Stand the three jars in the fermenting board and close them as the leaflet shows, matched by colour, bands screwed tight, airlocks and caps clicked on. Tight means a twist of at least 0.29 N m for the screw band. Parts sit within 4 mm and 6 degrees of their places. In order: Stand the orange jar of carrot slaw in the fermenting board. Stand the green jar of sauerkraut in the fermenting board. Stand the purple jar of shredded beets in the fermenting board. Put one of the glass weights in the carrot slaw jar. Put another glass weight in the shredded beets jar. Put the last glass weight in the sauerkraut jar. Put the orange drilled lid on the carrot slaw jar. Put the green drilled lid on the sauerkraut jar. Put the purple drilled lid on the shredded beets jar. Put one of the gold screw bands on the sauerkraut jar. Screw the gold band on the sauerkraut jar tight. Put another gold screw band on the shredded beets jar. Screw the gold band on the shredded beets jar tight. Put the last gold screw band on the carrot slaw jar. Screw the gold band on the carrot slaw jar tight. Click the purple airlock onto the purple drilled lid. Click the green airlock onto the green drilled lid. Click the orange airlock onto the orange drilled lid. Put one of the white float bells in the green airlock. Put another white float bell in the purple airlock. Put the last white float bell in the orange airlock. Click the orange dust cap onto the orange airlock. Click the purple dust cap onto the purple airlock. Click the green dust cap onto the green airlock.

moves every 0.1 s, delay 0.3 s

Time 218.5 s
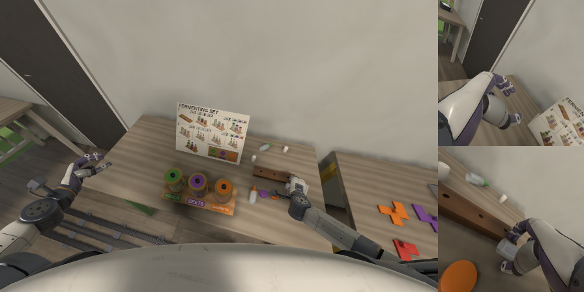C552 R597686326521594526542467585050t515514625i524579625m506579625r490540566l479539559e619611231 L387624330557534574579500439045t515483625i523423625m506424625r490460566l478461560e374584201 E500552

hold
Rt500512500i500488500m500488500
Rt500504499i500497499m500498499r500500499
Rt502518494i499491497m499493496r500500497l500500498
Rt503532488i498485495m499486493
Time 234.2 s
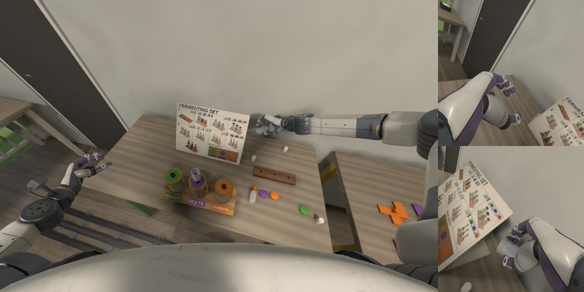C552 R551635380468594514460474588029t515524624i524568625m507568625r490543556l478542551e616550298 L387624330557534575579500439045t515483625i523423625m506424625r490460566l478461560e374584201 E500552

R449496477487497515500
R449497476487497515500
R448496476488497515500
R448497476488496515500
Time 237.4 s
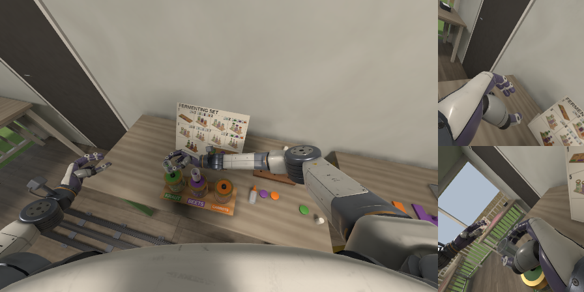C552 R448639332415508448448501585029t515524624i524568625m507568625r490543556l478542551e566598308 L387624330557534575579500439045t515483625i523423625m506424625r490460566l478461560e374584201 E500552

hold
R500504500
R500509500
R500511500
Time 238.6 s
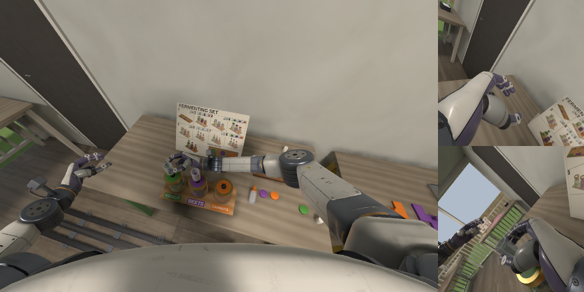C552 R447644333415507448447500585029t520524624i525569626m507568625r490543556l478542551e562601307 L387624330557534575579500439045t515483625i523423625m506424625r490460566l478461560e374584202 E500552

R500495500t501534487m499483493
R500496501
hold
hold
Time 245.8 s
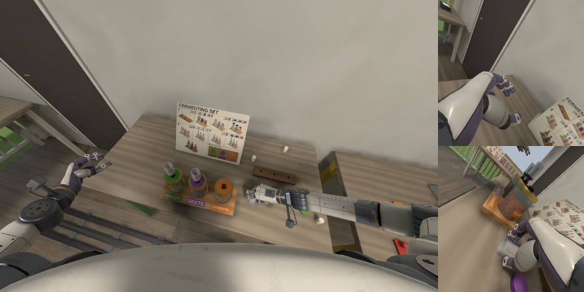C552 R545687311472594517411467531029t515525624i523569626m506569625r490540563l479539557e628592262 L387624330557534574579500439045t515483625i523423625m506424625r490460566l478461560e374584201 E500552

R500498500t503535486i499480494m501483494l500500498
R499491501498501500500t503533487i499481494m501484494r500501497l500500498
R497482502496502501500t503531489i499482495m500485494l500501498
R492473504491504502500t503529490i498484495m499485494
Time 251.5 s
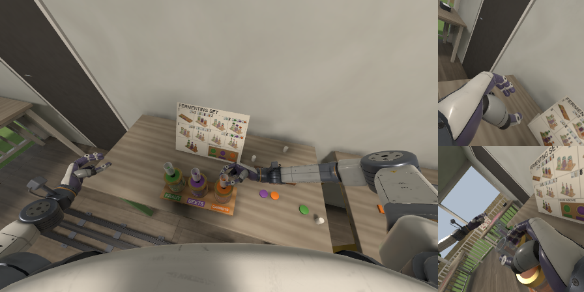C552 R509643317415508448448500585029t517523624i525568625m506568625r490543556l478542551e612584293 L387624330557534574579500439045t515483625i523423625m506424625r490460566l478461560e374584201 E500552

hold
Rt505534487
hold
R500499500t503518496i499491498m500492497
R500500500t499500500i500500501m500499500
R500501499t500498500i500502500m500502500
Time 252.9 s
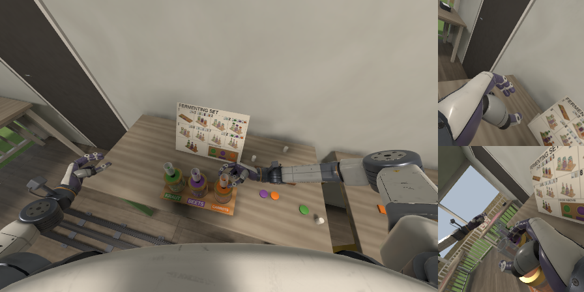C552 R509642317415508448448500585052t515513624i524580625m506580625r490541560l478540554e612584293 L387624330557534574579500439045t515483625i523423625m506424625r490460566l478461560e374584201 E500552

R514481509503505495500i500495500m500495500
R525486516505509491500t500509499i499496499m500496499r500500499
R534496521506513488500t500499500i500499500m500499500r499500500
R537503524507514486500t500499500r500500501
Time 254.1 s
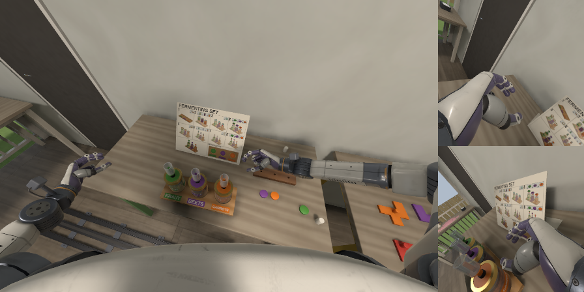C552 R537644338413548485483500599040t515519624i524574626m506574625r490540566l479539559e630573276 L387624330557534574579500439045t515483625i523423625m506424625r490460566l478461560e374584201 E500552

R535514525501514484500
R535513525500514484500
R536513526499514484500
R536514526498515484500
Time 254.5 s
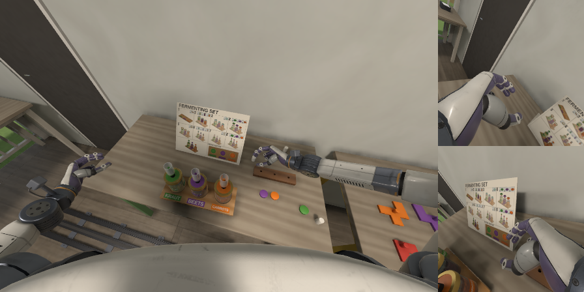C552 R552651348425566503503499600040t515519624i524574626m506574625r490540566l479539559e632577268 L387624329557534574579500439045t515483625i523423625m506424625r490460566l478461560e374584201 E500552

R535514528498515484500
R534515527497514485500
R534514527496514485500
R534514528495515485500
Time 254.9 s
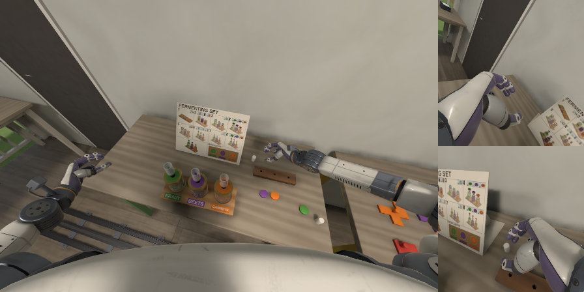C552 R567656358442581514522499598040t515519624i524574626m506574625r490540566l479539559e630584265 L387624330557534574579500439045t515483625i523423625m506424625r490460566l478461560e374584201 E500552

R533514528495514484500
R533515528494514485500
R534515528493514485500
R534515528493514485500
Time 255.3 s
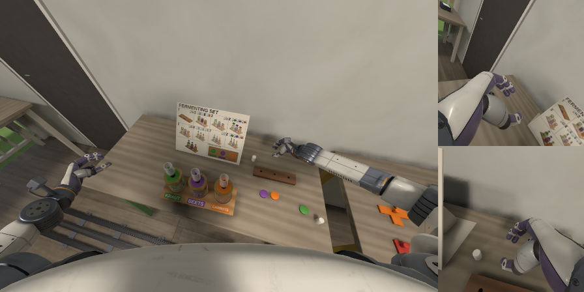C552 R582663369463591518540499592040t515519624i524574626m506574625r490540566l479539559e626589271 L387624330557534574579500439045t515483625i523423625m506424625r490460566l478461560e374584201 E500552

R534515528492514485500
R534515529492514486500
R530513526492512488500e465503535
R524511521493510490500e466501532
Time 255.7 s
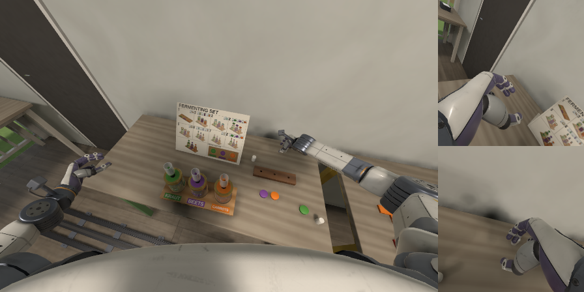C552 R597669379485598513556498583040t515519624i524574626m506574625r490540566l479539559e617592282 L387624330557534575579500439045t515483625i523423625m506424625r490460566l478461560e374583201 E500552

R516507515496507493500
R507503507
hold
R500499500
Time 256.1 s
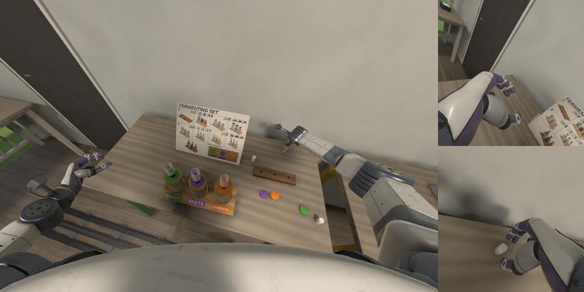C552 R609675389501600503569497573040t515519624i524574626m506574625r490540566l479539559e604594293 L387625329557534574579500439045t515483625i523423625m506424625r490460566l478461560e375584201 E500552

R500500500500500500500
hold
hold
hold
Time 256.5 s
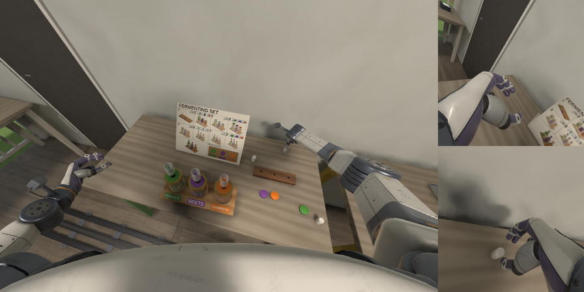C552 R610675389502600503569496572040t515519624i524574626m506574625r490540566l479539559e604594294 L387624330557534574579500439045t515483625i523423625m506424625r490460566l478461560e374584201 E500552

hold
R499509500
R497519500
R497524500
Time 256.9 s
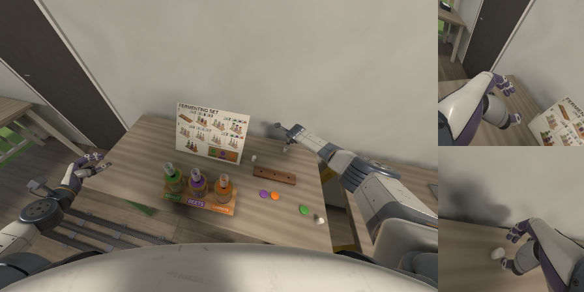C552 R610675389502600503569496572040t515519624i524574626m506574625r490540566l479539559e604594294 L387624330557534574579500439045t515483625i523423625m506424625r490460566l478461560e375584201 E500552

R498520500
R500513500
hold
hold
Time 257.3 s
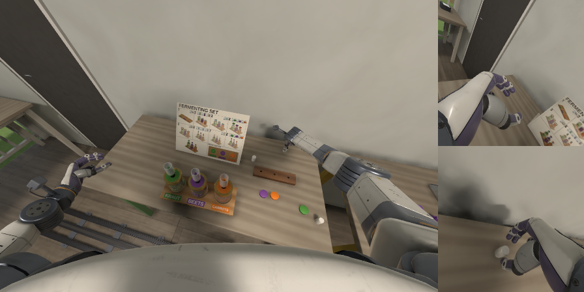C552 R609681389502600503569497572040t515519624i524574626m506574625r490540566l479539559e598597296 L387624330557534575579500439045t515483625i523423625m506424625r490460566l478461560e374584201 E500552

hold
hold
R500500500t500505500i500494500m500495500
hold
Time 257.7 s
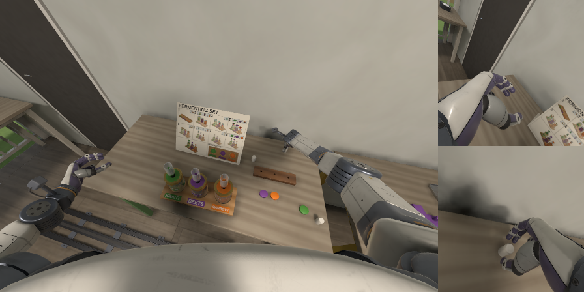C552 R609684389502600503569496572040t515519624i524574626m506574625r490540566l479539559e597598296 L387624330557534574579500439045t515483625i523423625m506424625r490460566l478461560e374584201 E500552

Ri500494500m500495500
Rt500504500i500494500m500495500
Ri500494500m500495500
Rt500504500i500494500m500495500
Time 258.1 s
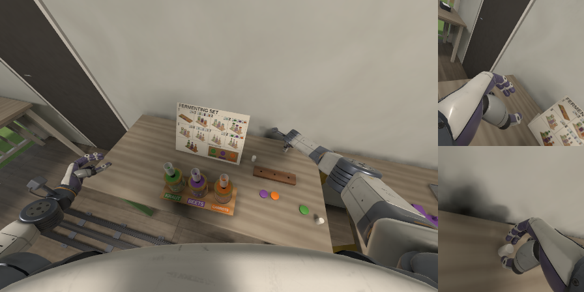C552 R609684389502600503569496572030t515524624i524568626m506569625r490540566l479539559e597598296 L387624330557534574579500439045t515483625i523423625m506424625r490460566l478461560e374584201 E500552

Rt500504500i500494500m500495500
Rt500504500i500494500m500495500
Rt500504500i500494500m500495500
Rt500502499i499498499m500499499
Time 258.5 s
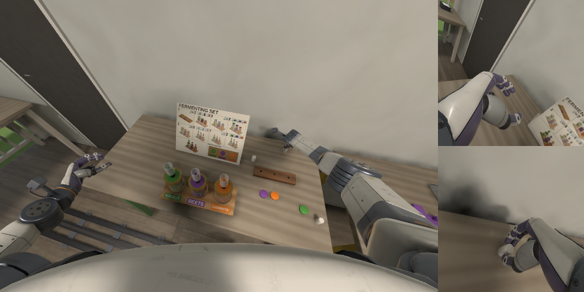C552 R609684389502600503569496572019t515528624i524561626m506563625r490540566l479539559e597598296 L387624330557534574579500439045t515483625i523423625m506424625r490460566l478461560e374584201 E500552

Rt500507498i499497498m500499498r500500498l500500498
Rm500499499r500500497
Rt500508498i499496499m500497499r500500497l501500497
Rt501507499r500500497
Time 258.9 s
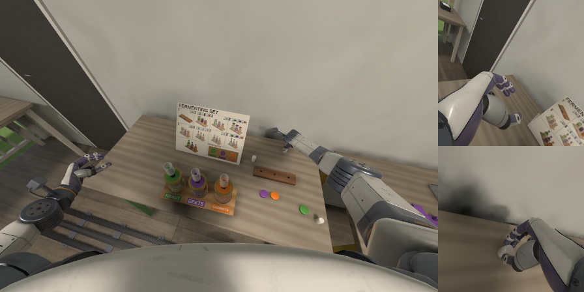C552 R609684389502600503569496572018t515528624i524559626m506562625r490540566l479539559e597598296 L387624330557534574579500439045t515483625i523423625m506424625r490460566l478461560e374584201 E500552

Rr500500497l501501498
hold
R498496499500499500500r500501498l500501498
R495488498500498500500
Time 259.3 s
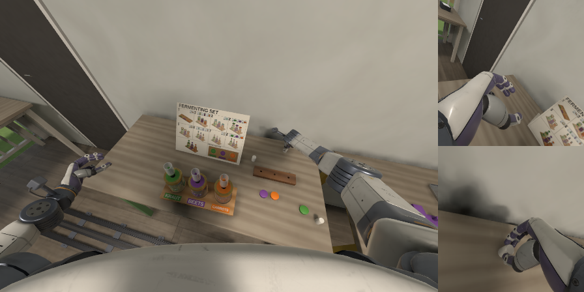C552 R609684389502600503569496572017t515528624i524559626m506562625r490540562l479539556e597598296 L387624330557534574579500439045t515483625i523423625m506424625r490460566l478461560e374584201 E500552

R486481495500494500500
R472476489500489500500r500501498
R459476484500485500500e528489486
R452476481499482500500
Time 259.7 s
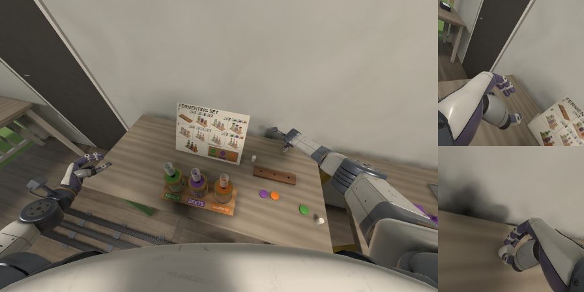C552 R605678388502600503565496576017t515528624i524559626m506562625r490541560l479540554e601596294 L387624329557534574579500439045t515483625i523423625m506424625r490460566l478461560e374584201 E500552

R449478481499481500500
R447480481499480500500
R447482480500480501500
R447481480500480501500e507493497
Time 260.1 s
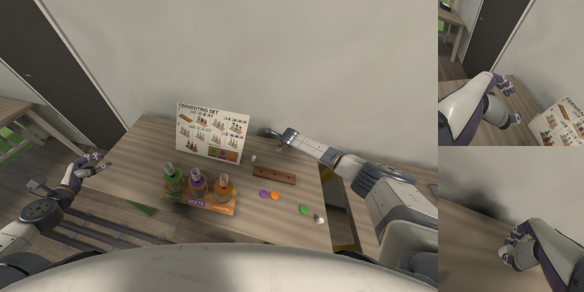C552 R586669381502600503545496589017t515528624i524559626m506562625r490541559l479540554e611592289 L387624330557534574579500439045t515483625i523423625m506424625r490460566l478461560e374584201 E500552

R447481480500480501500e504492501
R447481480499480500500
R447482480499480500500
R447481481500480500500
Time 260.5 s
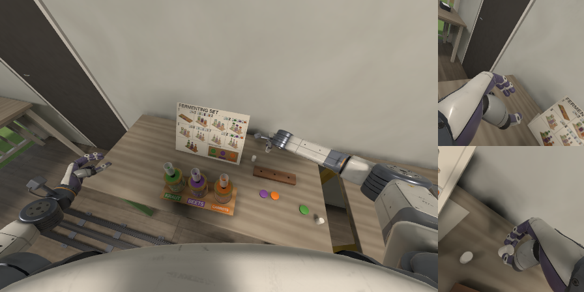C552 R568662374501600504523496597017t515528624i524559626m506562625r490541559l479540554e613590287 L387624330557534574579500439045t515483625i523423625m506424625r490460566l478461560e374584201 E500552

R447481480500480500500
R447482480499480500500e492495512
R447481480499480501500e489494514
R448481481500480501500e487494515
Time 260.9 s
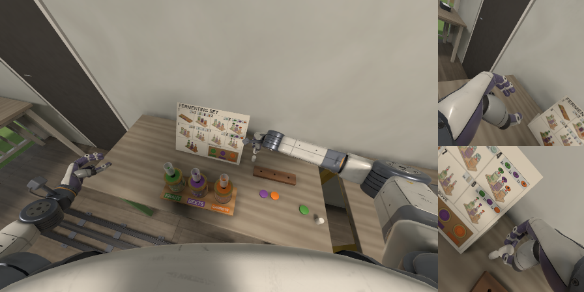C552 R547655367501600504495496600017t515528624i524559626m506562625r490541559l479540554e612590289 L387624330557534575579500439045t515483625i523423625m506424625r490460566l478461560e375584201 E500552

R446481480500480501500e484496516
R446481480500480500500e481496518
R446481480499480500500e478496519
R448481481500480500500e477494519
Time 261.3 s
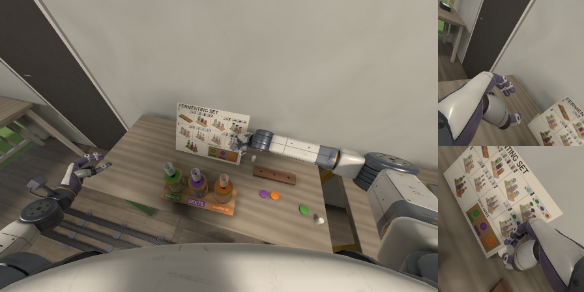C552 R523647358499600504465496594017t515528624i524559626m506562625r490541559l479540554e607587295 L387624330557534574579500439045t515483625i523423625m506424625r490460566l478461560e374584201 E500552

R447481480500480500500
R448481480500481500500
R447481480499480501500
R447481481499480501500
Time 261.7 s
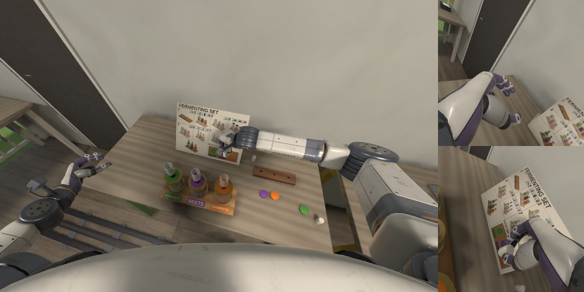C552 R502639350498600503441496581017t515528624i524559626m506562625r490541559l479540554e598585303 L387624330557534575579500439045t515483625i523423625m506424625r490460566l478461560e374584201 E500552

R447481481500480500500e464489519
R446481480500480500500e461486519
R447481480500480500500
R447482480500480501500
